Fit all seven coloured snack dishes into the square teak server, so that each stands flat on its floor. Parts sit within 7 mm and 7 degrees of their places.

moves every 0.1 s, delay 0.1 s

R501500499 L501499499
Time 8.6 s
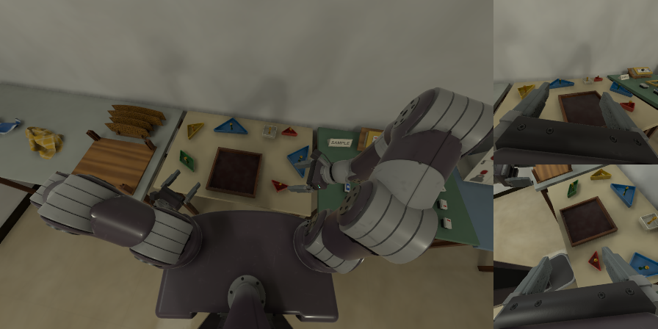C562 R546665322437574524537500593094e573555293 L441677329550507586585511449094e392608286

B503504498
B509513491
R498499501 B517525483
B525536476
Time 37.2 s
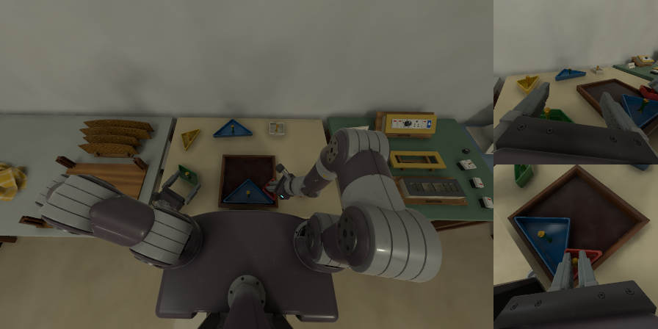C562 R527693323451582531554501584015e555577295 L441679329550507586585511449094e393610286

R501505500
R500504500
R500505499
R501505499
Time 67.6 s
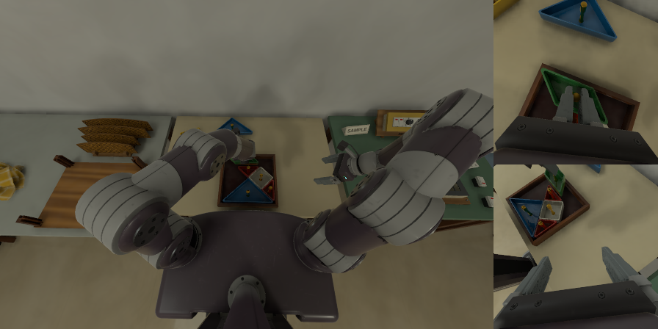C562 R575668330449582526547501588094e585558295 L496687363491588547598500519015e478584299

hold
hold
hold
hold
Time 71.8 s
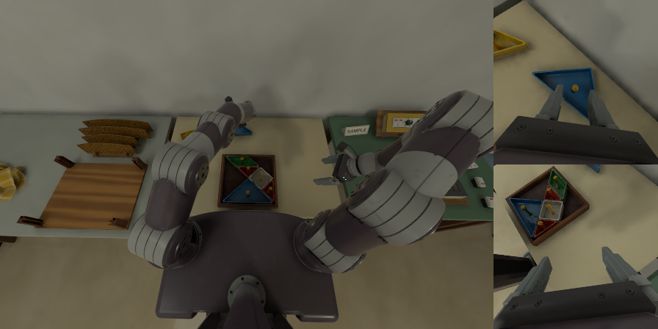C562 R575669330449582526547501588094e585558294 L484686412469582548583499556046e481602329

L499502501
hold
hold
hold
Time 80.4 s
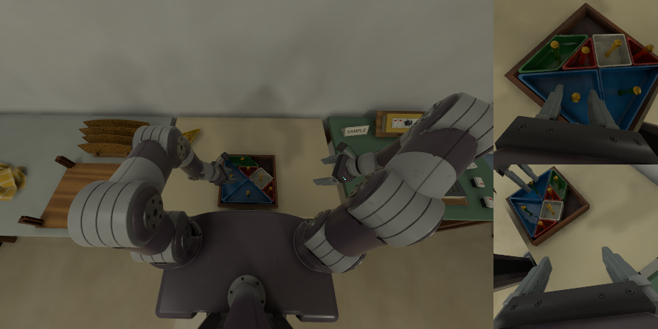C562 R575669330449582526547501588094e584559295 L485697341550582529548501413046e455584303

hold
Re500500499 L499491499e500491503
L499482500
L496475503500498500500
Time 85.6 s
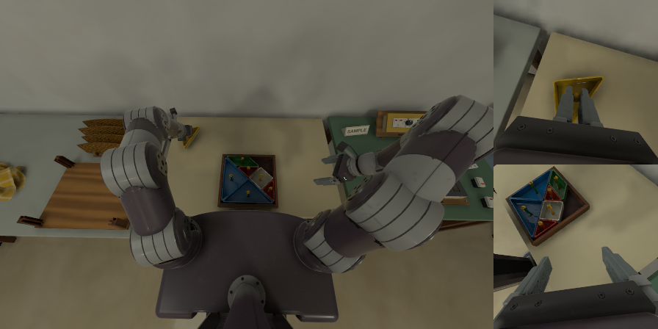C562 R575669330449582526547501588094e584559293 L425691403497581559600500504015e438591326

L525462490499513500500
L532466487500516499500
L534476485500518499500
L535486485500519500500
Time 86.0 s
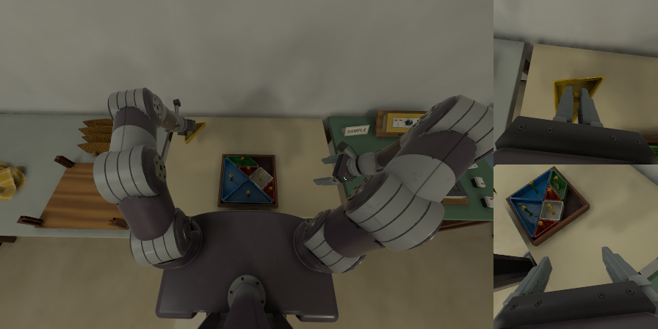C562 R575669330449582526547501588094e583559293 L435678399508581558599501486015e440578324

L535494485500519500500
L536498485500519499500
L536500485499519499500
L535500484500520500500
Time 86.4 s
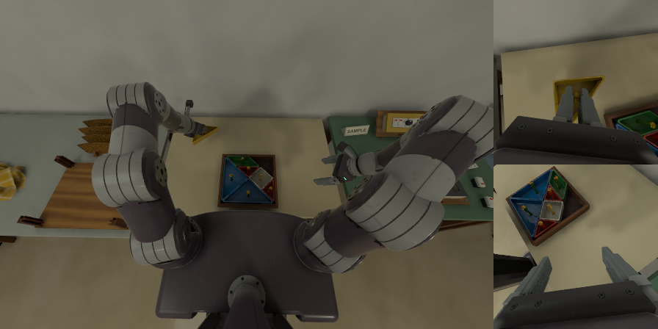C562 R575669330449582526547501588094e583559293 L451676393524581554591501458015e444573322

L535499484500520499500
L534499484500519499500
L535500483500519500500
L534499483500519500500
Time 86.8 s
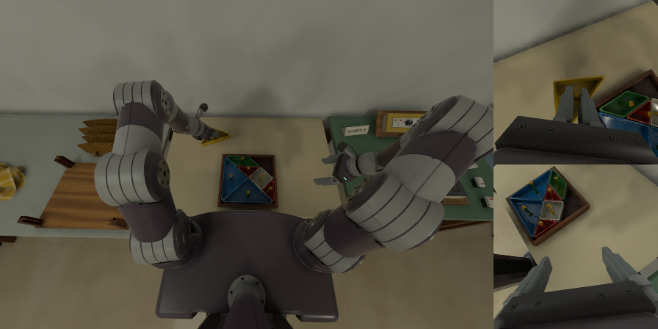C562 R575669330449582526547501588094e583559293 L466676386538581545575501434015e448572322

L534499484500519499500
L534499484500519499500
L533499484500518500500
L533499483500519500500
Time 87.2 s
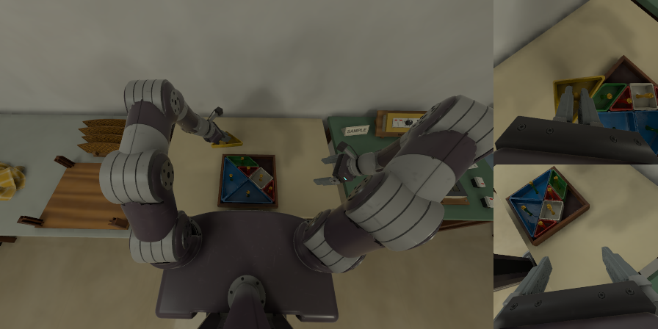C562 R575669330449582526547501588094e583559293 L483676379549581531551502414015e455571323

L533499483500519500500
L532499483500518499500
L532499483500518499500
L532498484500519500500
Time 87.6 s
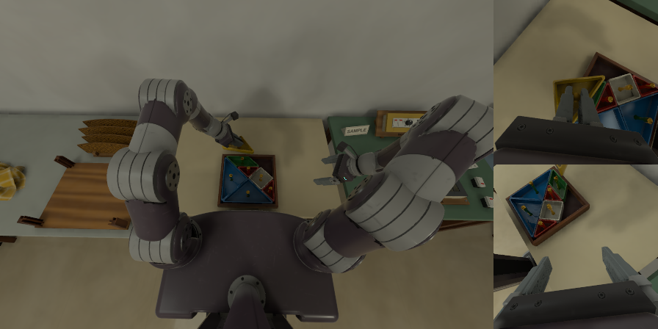C562 R575669330449582526547501588094e583559293 L496676372555581517528501404015e460572324

L532499484500519500500
L531499484500518499500
L531499484500518499500
L530499484500518500500
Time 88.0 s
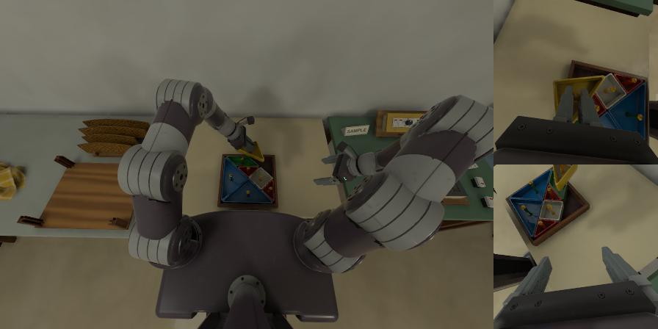C562 R575669330449582526547501588094e583559293 L511676365558582501499501400015e467573325

L529504484500517500500
L527510485500516499500
L519516489500512499500
L510520493500507500500
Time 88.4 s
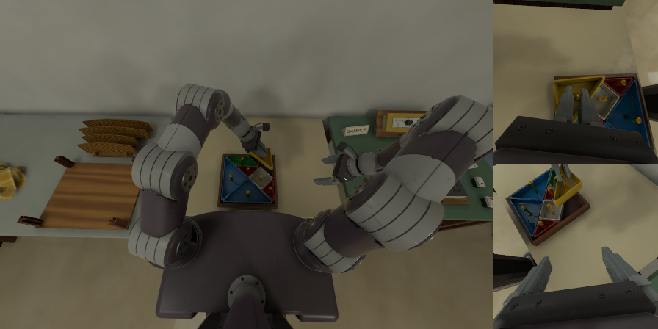C562 R575669330449582526547501588094e583559293 L524681359555582485472501404015e477580327

L503517497
L500511499
L499506499
L499503499
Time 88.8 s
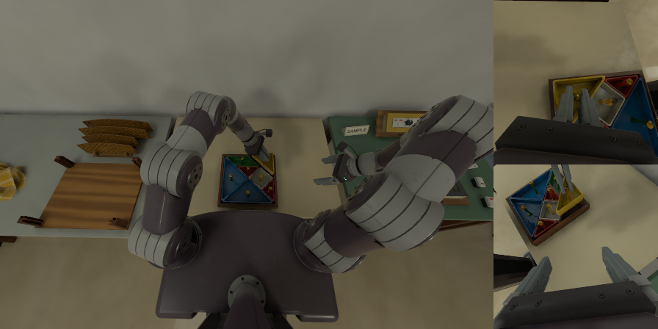C562 R575669330449582526547501588094e583559293 L526687358555582483470501405015e479585328

hold
hold
hold
L499500500
L499503501
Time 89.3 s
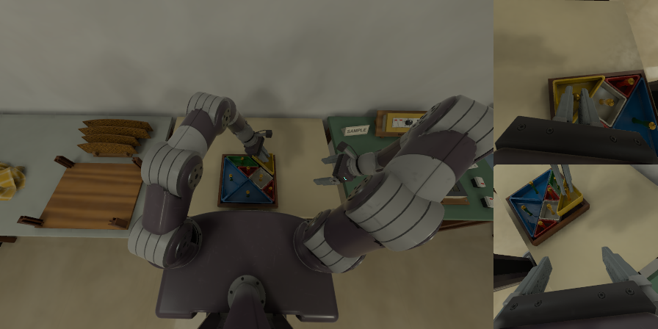C562 R575669330449582526547501588094e583559293 L526687358555582484470501405015e479585328

L499504501
L499504500
L499504499
L499504499
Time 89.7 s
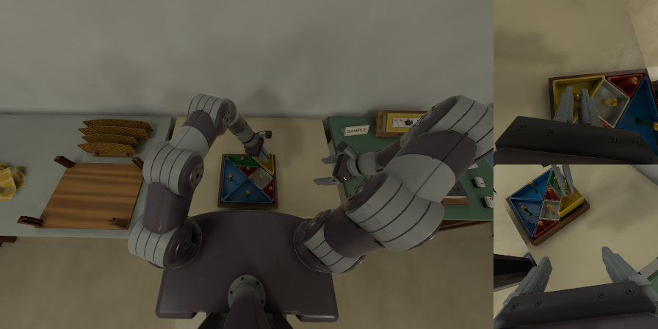C562 R575669330449582526547501588094e583559293 L526689358555582484470501405015e479587329

L499504499
L499505499
L499505498
L499504499
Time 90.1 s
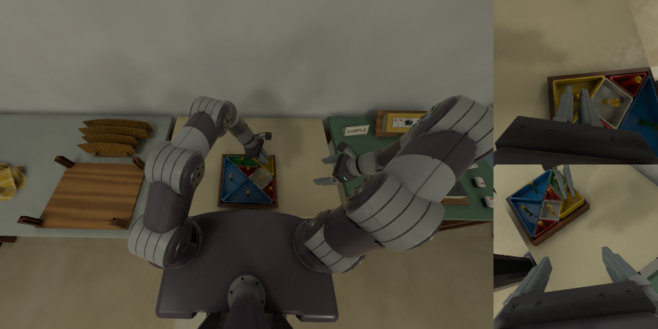C562 R575669330449582526547501588094e583559293 L526692358555582484470501405015e479590330

L499504499
L499504499
L499504499
L499505499
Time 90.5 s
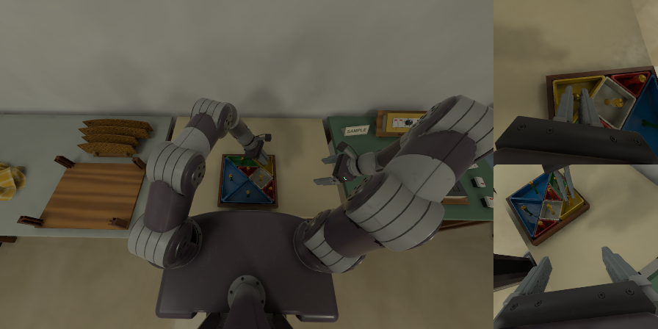C562 R575669330449582526547501588094e583559293 L526694358555582484470501405015e480591330

L499504499
L499502499500500500531
L499501499
hold
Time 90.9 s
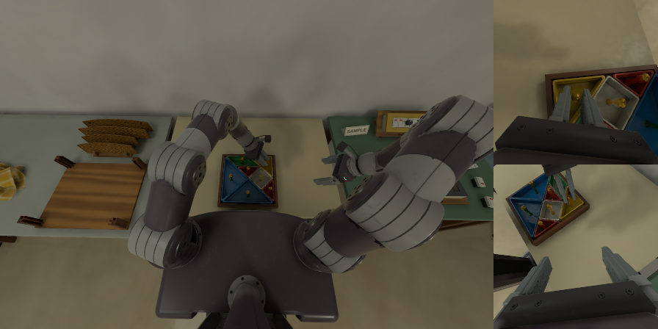C562 R575669330449582526547501588094e583559293 L526696358555582483470501405038e480593330

hold
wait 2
L499491499
L498482499
L493472498500499500500
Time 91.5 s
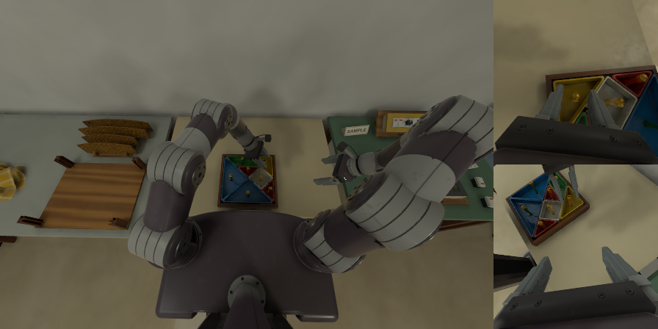C562 R575669330449582526547501588094e583559293 L526694358555582484470501405046e480592330

L486467496500497500500
L473469492500494500500
L461476489500491500540
L454483488499490500540
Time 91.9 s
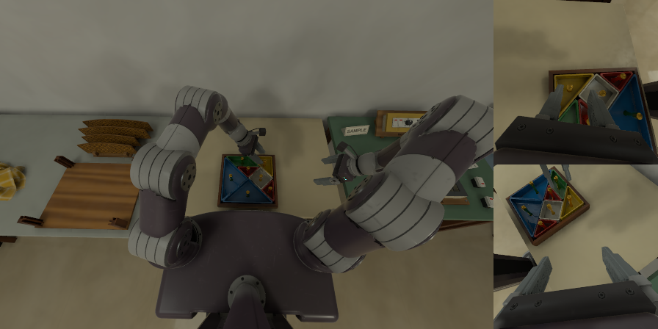C562 R575669330449582526547501588094e583559293 L514680356556582490479502402063e471576325

L451489487499489500531
L451492487499489500500
L451492486499489500500
L450492486499489500500
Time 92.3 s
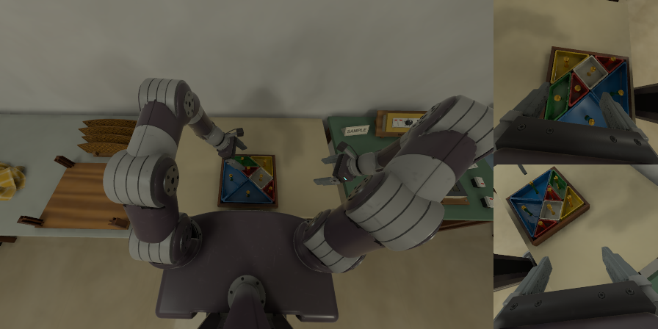C562 R575669330449582526547501588094e583559293 L496676351558582497494501400094e461570321

L450492486500489500500
L451492487500489501500
L451492487499489501500
L451493486499489500500
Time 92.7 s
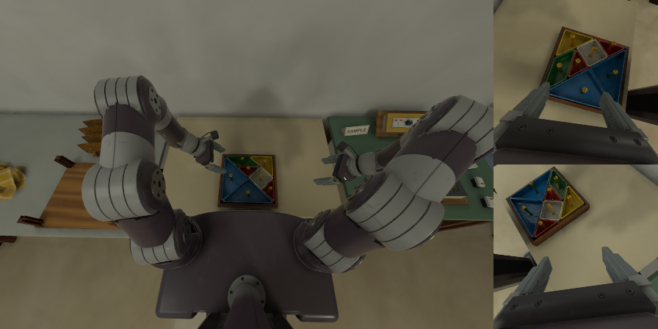C562 R575669330449582526547501588094e583559293 L474673346557582508511502401094e447564315

L451493487499489500500
L450492487499488501500
L450492487500488501500
L452493487500489500500
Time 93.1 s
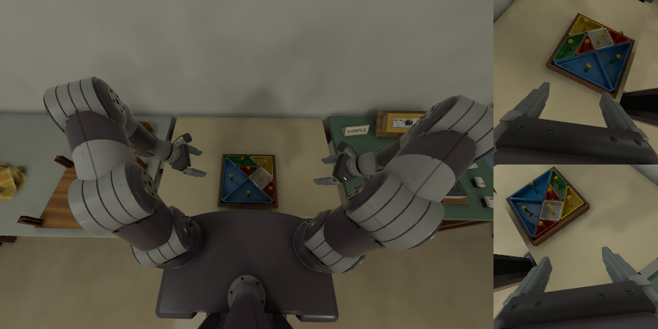C562 R575669330449582526547501588094e584559293 L452670341555581518529501404094e434560307

L455493488499490500500
L467495492499493501500
L481497495499496501500
L490498497500498501500
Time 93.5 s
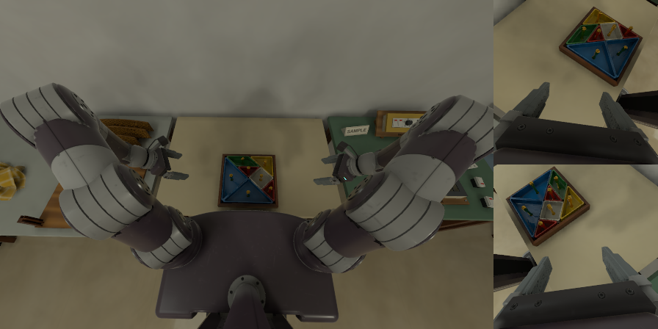C562 R575669330449582526547501588094e584559293 L436667337553581524541501409094e425558300

L494499498500499500500
L497500498500499500500
L499500499
L500499499
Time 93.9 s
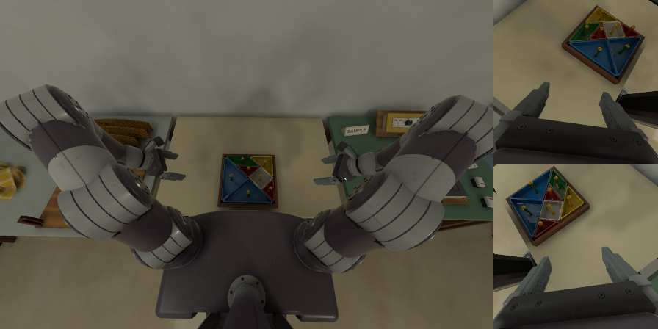C562 R575669330449582526547501588094e584559293 L434667336552582525543501410094e423558299

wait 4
L501500499
hold
hold
hold
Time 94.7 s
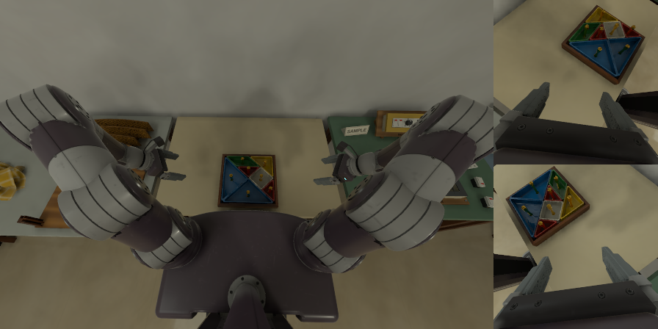C562 R575669330449582526547501588094e584559293 L434667336552582525543501410094e423558299

hold
hold
hold
hold
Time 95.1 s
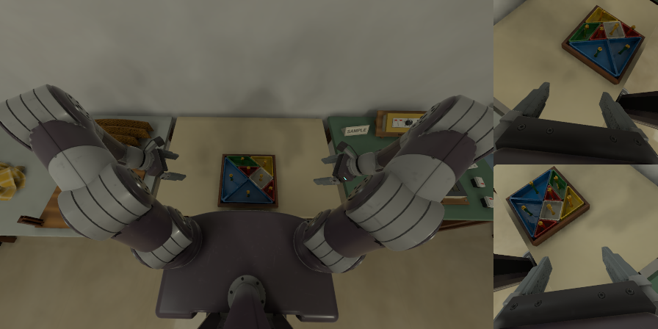C562 R575669330449582526547501588094e584559293 L434667336552582525543501410094e423558299

hold
hold
